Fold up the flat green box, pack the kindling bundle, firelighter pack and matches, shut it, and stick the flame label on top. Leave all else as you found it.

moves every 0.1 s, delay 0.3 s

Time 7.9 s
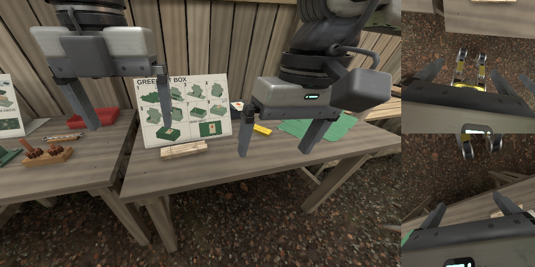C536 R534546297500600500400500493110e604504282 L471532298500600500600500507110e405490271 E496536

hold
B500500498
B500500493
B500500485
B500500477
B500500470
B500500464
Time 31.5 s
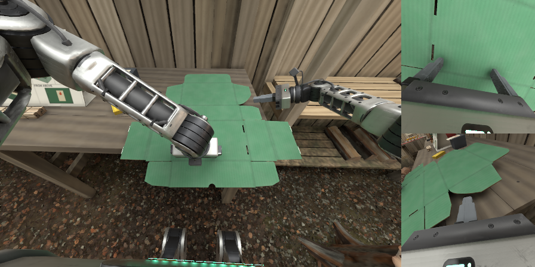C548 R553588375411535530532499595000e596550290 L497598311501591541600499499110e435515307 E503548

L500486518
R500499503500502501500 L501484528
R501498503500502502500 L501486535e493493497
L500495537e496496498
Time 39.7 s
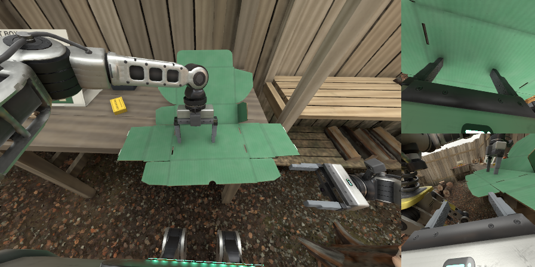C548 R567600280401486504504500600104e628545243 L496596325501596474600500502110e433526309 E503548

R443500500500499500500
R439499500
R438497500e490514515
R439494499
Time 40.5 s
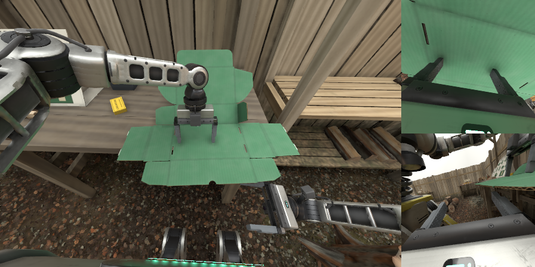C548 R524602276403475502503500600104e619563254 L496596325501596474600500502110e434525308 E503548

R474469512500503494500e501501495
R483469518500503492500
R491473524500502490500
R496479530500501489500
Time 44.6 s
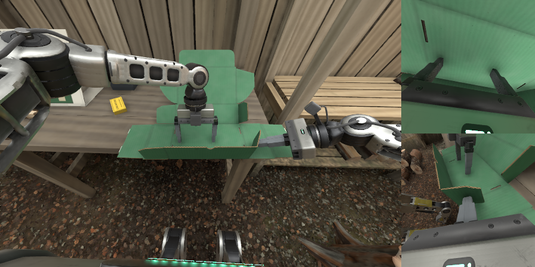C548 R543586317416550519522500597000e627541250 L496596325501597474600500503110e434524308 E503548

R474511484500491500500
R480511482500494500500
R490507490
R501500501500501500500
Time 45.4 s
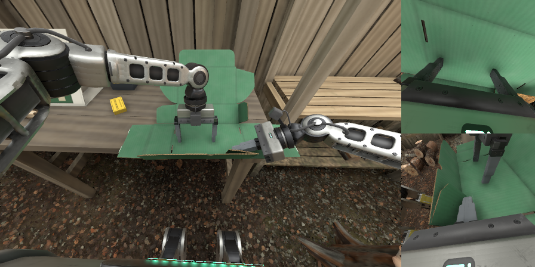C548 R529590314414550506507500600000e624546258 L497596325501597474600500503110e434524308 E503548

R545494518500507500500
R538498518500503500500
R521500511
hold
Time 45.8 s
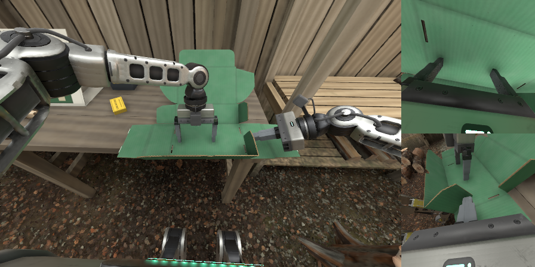C548 R546585322416550520523500597000e627541250 L496596325501597475600500503110e434524308 E503548

hold
hold
R496490502507491493500e498493510 L499507498505501500460
R493479504514482486500e496492517 L499506498511503500460
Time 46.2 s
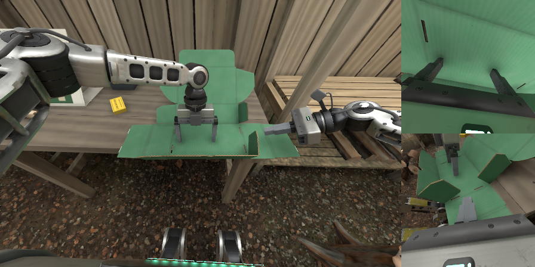C548 R554584326416550521524500597000e627541250 L497596325501597474600500503110e434524308 E503548

R492475505516479483500e494493521 L499506498514503500460
R492477505516478483510 L500505499513501500460
R490479504516478483506 L500505499511500500460
R486483502515478484504 L499504500508500500465
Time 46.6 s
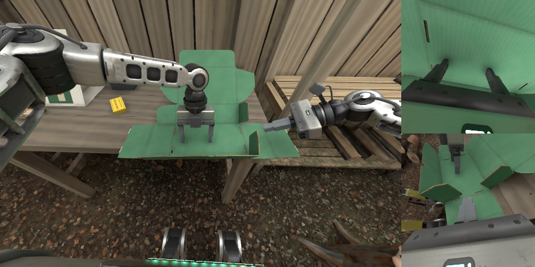C548 R552578327420559514506484599000e626539256 L496596325500599485600500500063e432521308 E503548

R481488500513477484500
R478492500512476484508 L499504500501500498500
R476494499512475485500 L499503500501500490500
R475495498512476485509 L499503500500500480500
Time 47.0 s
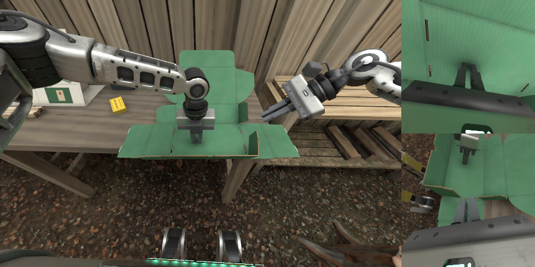C548 R546570328434575505466465587012e621535267 L497597325500600500600500500000e430519307 E503548

R475498499512476484500 L498502500500500476500
R477501500511476484521e475486528 L498502500500499475500e458519484
R478510501509476484500 L498502500500499477500
R477520501506476482524 L498502500500500481500
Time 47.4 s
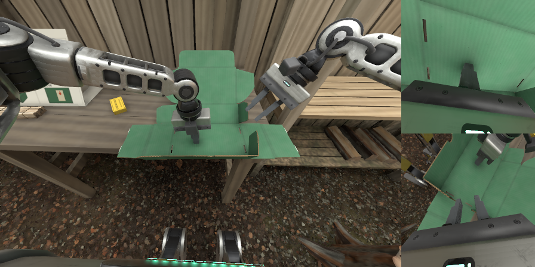C548 R536567327454589499429464560029e611531281 L497596324521598500598479500000e416524303 E503548

R478529502505476481500 L498503500500500489500
R480534502504477481514
R484539501503482485500
R487541501502489491503
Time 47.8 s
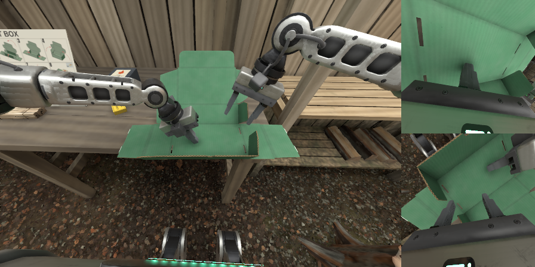C549 R525573327480598498405481524074e596528293 L496596324551586500586449500000e404531297 E503548

R492537500501495496500
R496530499 L497502500499498500500
R498522500 L486492502492489497500
R498515500 L472481503485478494500
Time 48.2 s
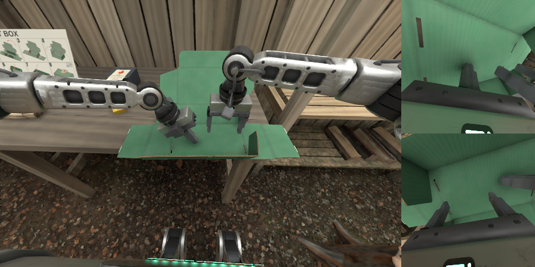C549 R519590328500600500400500500092e585534299 L496596324552585500585448500000e403531297 E503548

L464479502483474492500
R499509499500500500503 L460485500482474491500
L458492498481474492500e467501463
L456494496481474492500e471499462
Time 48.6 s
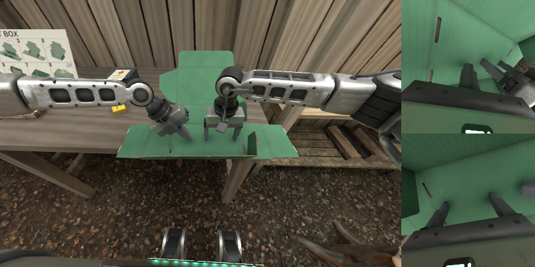C548 R518597328500600501400500500092e584536300 L488591325558582500579444526000e393531288 E503548

L455495496481474492500
L455496495481474492500
L458497494481475492500
L462499489481475491500
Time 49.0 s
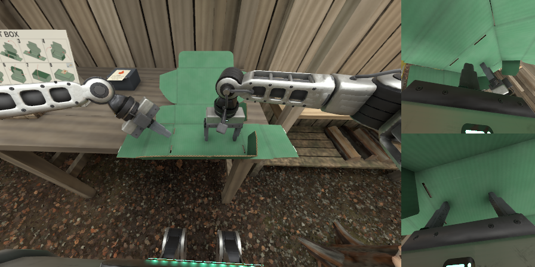C548 R518597328500600501400500500092e584536300 L468586324567574503552450569000e380531271 E503548

L474502475481476488500
L487505460481478485500
L496507454481479484500
L504507456482480485500
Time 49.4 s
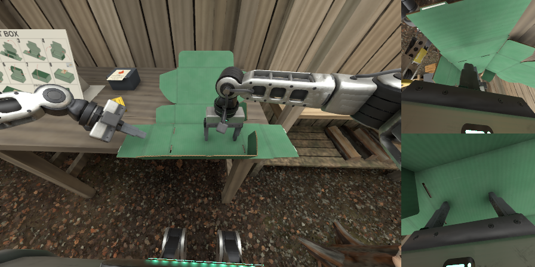C548 R518597328500600501400500500092e584536300 L451585319575565511513469594000e372532250 E503548

L524508471488487490500
L540508488495495496500
L529505497498499499500
L510501500
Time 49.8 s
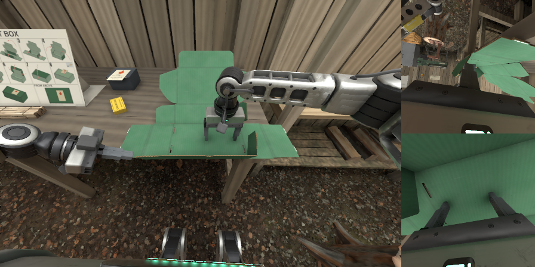C548 R518597328500600501400500500092e584536300 L451588300583551521478497597000e371531233 E503548

hold
L500501501
L499501503
L498498515
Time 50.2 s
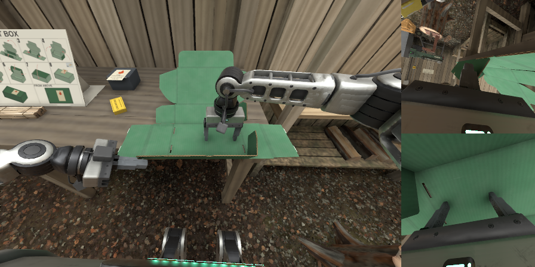C548 R518597328500600501400500500092e584536300 L461589298584550521476500597000e371532238 E503548

L499495528
L502494532
L506495532
L514496528
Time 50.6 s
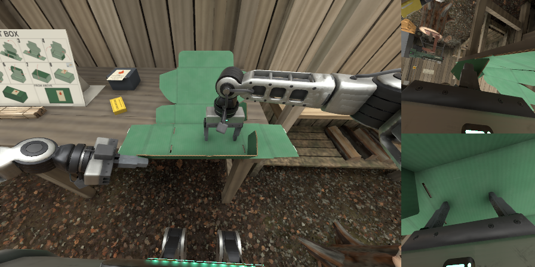C548 R518597328500600501400500500092e584536300 L461589302584550521476500597000e371533243 E503548

L521498524500500500500e508500534
L526500517500503500500
L529502509501506500500
L531505500500510500500
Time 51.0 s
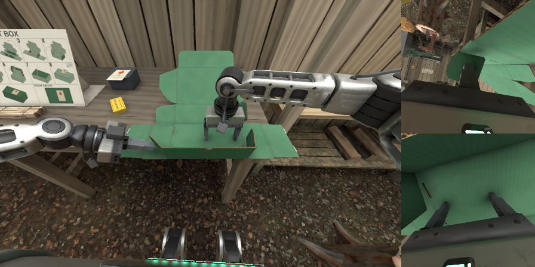C548 R518597328500600501400500500092e584536300 L465587315584550520476500597000e374534256 E503548

L531508493500512500500
L528511486500510500500
L522512482500507500500
L512508488
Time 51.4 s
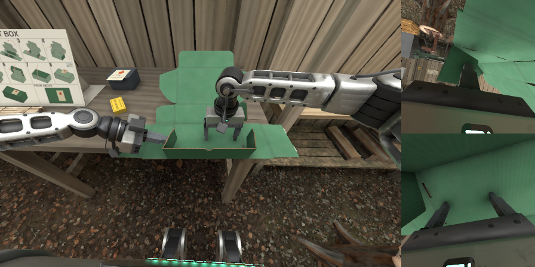C548 R518597328500600501400500500092e584536300 L478588317586550510488500599000e380536270 E503548

L501502498500500500500
L485493513499495500500
L471486524500490500500
L461485524500487500500
